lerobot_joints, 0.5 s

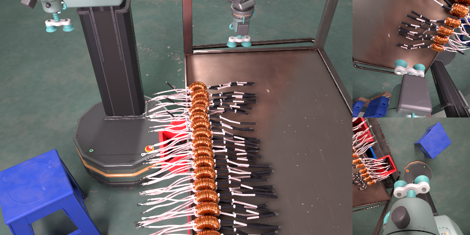R joints 151 -7 41 103 21 -48 24, 459 6 370, 0 0 -100, 0 -100 0, 40. L joints 137 14 -53 120 -28 -20 -39, 346 534 223, 0 0 -100, 0 -100 0, 40. Torso joints 713. Camera 1309 352 847, -71 -3 -70, 0 100 -4
{"right_j1.pos": 151.0, "right_j2.pos": -7.2, "right_j3.pos": 41.1, "right_j4.pos": 103.3, "right_j5.pos": 20.6, "right_j6.pos": -48.1, "right_j7.pos": 24.1, "right_grip.pos": 100, "left_j1.pos": 136.7, "left_j2.pos": 13.8, "left_j3.pos": -52.8, "left_j4.pos": 119.5, "left_j5.pos": -27.9, "left_j6.pos": -20.0, "left_j7.pos": -38.8, "left_grip.pos": 100, "t1.pos": 713.5}

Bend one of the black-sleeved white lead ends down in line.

{"right_j1.pos": 151.1, "right_j2.pos": -7.3, "right_j3.pos": 41.1, "right_j4.pos": 103.2, "right_j5.pos": 20.6, "right_j6.pos": -48.2, "right_j7.pos": 24.1, "right_grip.pos": 100, "left_j1.pos": 138.3, "left_j2.pos": 16.5, "left_j3.pos": -50.6, "left_j4.pos": 121.1, "left_j5.pos": -30.4, "left_j6.pos": -21.4, "left_j7.pos": -36.3, "left_grip.pos": 100, "t1.pos": 713.1}
